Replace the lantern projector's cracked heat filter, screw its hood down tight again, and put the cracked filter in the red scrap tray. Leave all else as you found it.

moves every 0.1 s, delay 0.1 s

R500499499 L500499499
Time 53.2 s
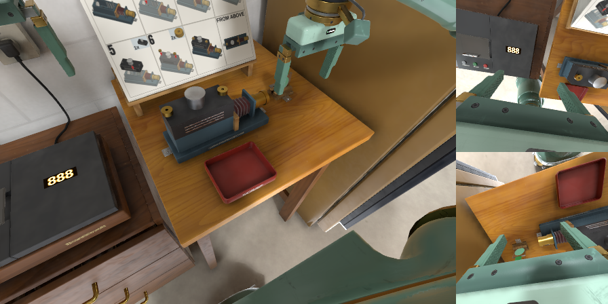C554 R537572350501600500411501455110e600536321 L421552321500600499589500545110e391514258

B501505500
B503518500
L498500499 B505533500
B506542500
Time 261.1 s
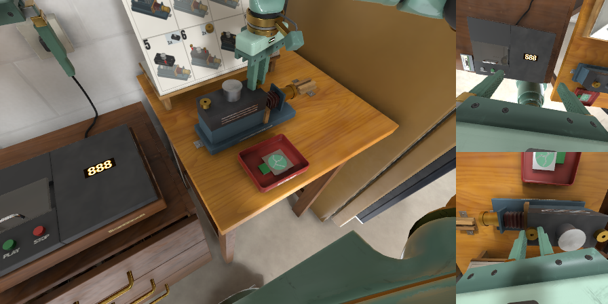C554 R515583363500600501416501446022e579522331 L421552321500600499589500545110e391514258

R500500499499556500500
R500500499499556500500
R500500499500556500500
R500500499500557500500
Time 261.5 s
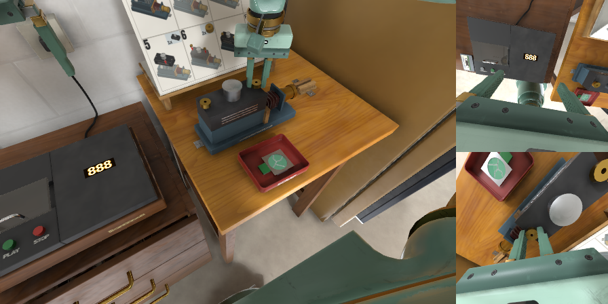C554 R515583363500600500403500526022e578517330 L421552321500600499589500545110e391514258

R500500499500553500500e496486497
R500500499500533501500
R500500499500511501500
R500500499500502500500
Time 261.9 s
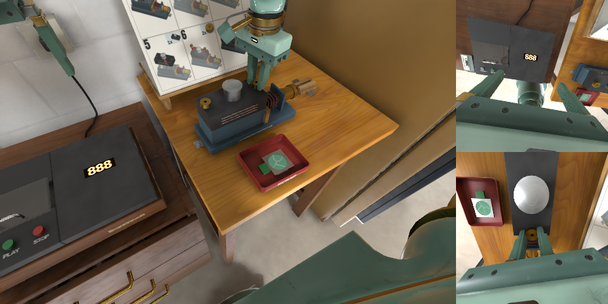C554 R515583363500600500435500576022e577513329 L421551321500600499589500545110e391514258

hold
hold
R500500499500476500514
R500500499500453500512
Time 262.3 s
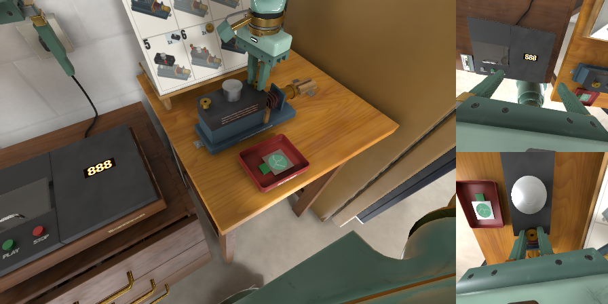C554 R515583363500600500433500574022e578514329 L421551321500600499589500545110e391514258

R500499499500444500500
R500499500501443500500
R500500500501444500500
R500500499500444500500
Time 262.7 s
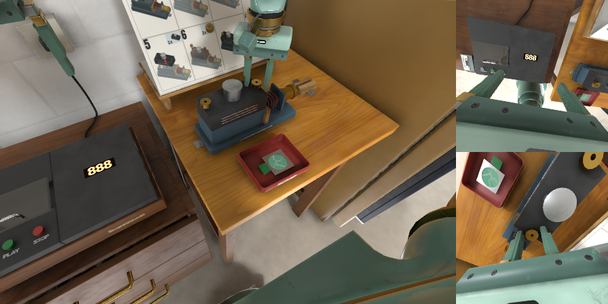C554 R515583363500600500400500501034e579520330 L421551321500600499589500545110e391514258

R500499499500444500500
R500499500500444500500e501508501
R500500500501443500500
R500500499501443500500
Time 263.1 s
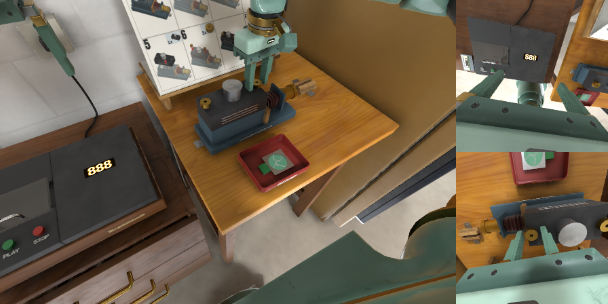C554 R515583363500600500432500427034e580525331 L421552321500600499589500545110e391514258

R501500499501444500500
R500499500501444500500
R500499499500443499500
R500499499500444499500
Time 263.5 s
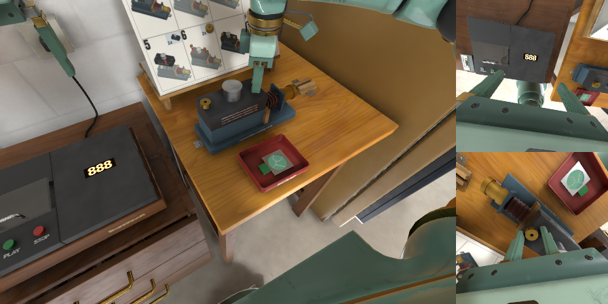C554 R515583363500600500509500400034e580530332 L421552321500600499589500545110e391514258

R500500499501444500500
R501500500501447501466
R501500500500468500500
R500499499500493500500
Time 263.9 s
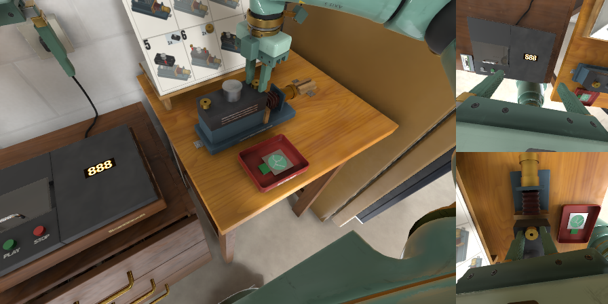C554 R515583363500600500576500435022e580534332 L421552321500600499589500545110e391514258

R500500499500522500500
R500500499500545500500
R500500499500554500500
R500500499499557500500
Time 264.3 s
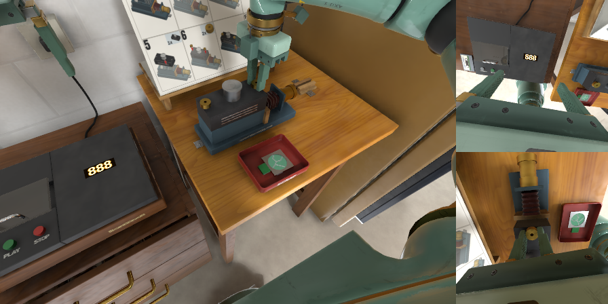C554 R515583363500600500545500411022e580532332 L421552321500600499589500545110e391514258

R501500499499557500500
R500499499500500500500
R500499499
hold
